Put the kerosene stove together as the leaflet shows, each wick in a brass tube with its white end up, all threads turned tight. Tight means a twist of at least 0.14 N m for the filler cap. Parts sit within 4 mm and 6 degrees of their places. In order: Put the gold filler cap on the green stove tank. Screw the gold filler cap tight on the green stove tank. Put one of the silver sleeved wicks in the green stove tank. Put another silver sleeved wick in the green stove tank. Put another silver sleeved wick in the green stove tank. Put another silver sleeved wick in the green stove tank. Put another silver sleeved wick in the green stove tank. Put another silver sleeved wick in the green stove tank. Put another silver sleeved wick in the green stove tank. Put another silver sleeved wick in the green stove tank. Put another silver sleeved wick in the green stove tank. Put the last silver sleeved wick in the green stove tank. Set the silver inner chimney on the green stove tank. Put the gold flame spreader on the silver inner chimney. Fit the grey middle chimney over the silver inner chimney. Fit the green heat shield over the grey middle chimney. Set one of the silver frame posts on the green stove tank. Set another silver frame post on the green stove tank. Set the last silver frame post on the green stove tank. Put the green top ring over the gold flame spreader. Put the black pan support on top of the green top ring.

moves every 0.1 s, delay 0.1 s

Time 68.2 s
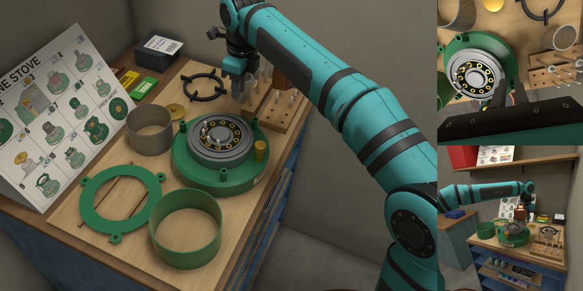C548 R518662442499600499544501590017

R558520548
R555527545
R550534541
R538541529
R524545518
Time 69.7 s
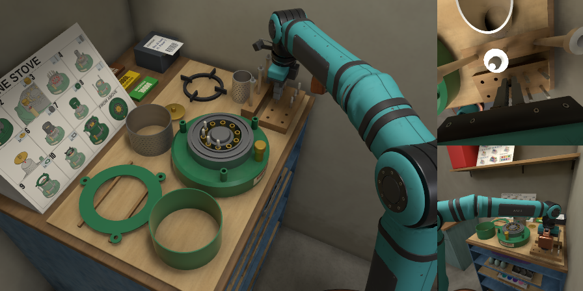C548 R547688467500600500544500590007

hold
R501492499
R501480499
R500467497
R498458494
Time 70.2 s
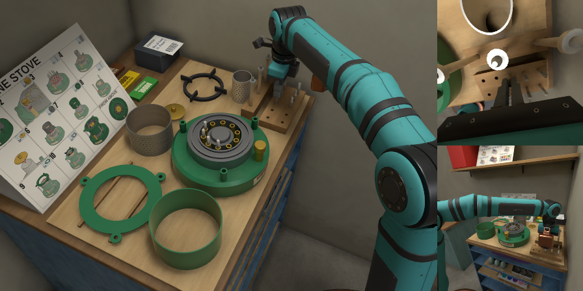C548 R547685467500600500544500590006

R492454485
R483454471
R473457456
R467462445
R464469440
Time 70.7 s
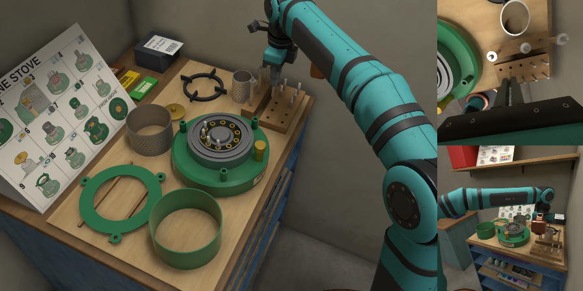C548 R541667457500600500545500590006

R463475438
R461479437
R461483435
R460486435
R460490434
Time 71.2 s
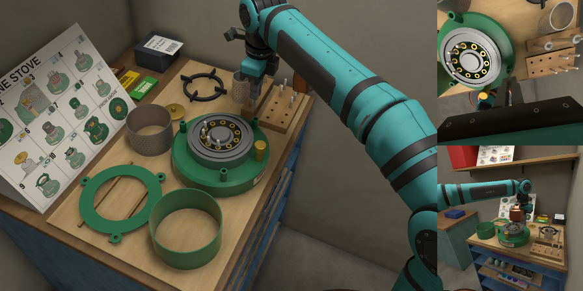C548 R525658432500600500545500590006

R462495438
R467502444
R475509457
R485515473
R492516487
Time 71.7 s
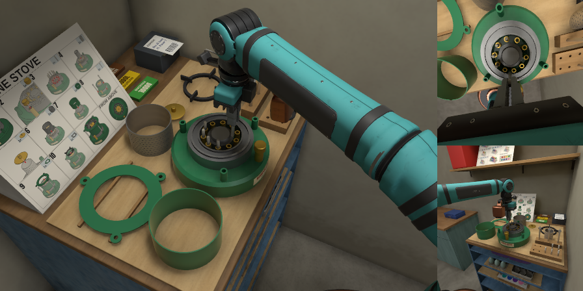C548 R511658409500600500545500590006

R497511495
hold
hold
hold
R501502498
R501505498
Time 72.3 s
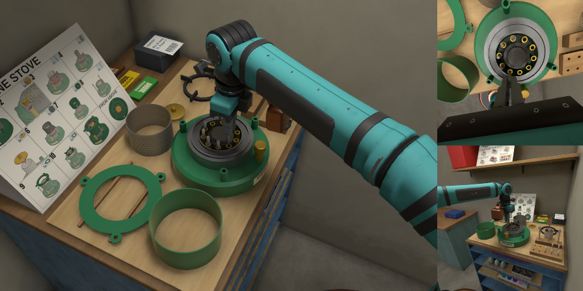C548 R509662407500600500544500590006

R501508498
R501511499
R501517499
R501522499
R501522499
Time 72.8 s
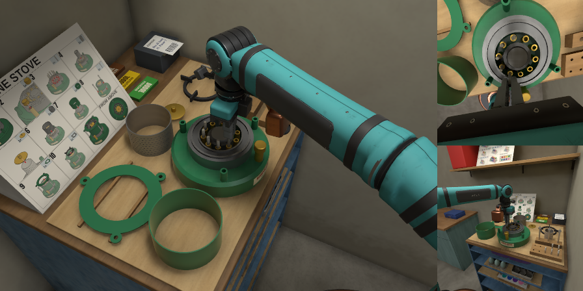C548 R509666407500600500544500590006

R501518499
R501511499
R501505499
hold
hold
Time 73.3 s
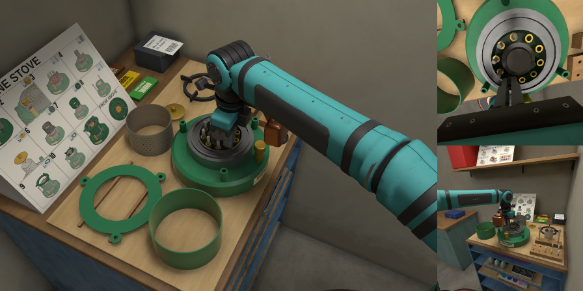C548 R509673407500600500544500590006

R501499498500500500511
hold
hold
R501499499
R501497499
R501488499
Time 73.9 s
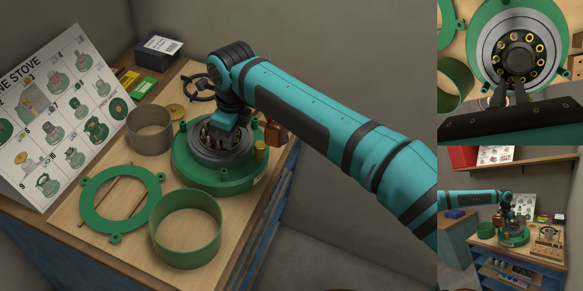C548 R510673407500600500544500590017

R502478501
R510475509
R519478521
R532487535
R541495547
